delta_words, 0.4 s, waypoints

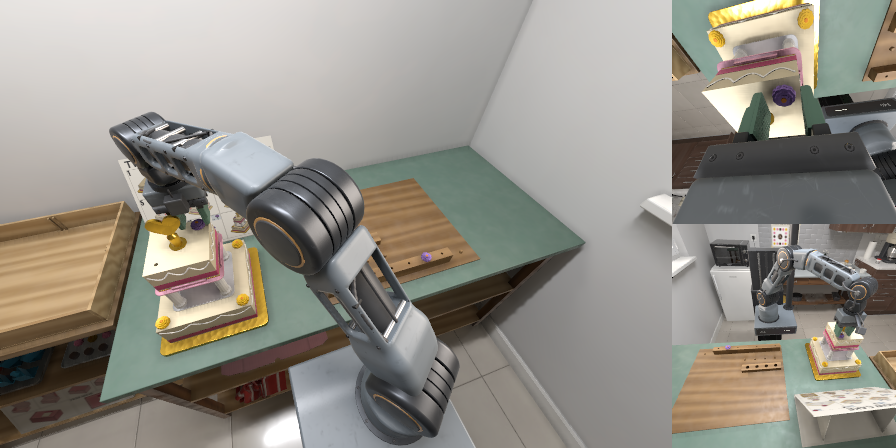R -311 414 385, -1 100 1, 95 0 31, 40. Base. Camera 683, 0 75 66, 100 0 0

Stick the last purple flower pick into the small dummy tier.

R right 47 up 11 away 17 tipaway 0 B500500500
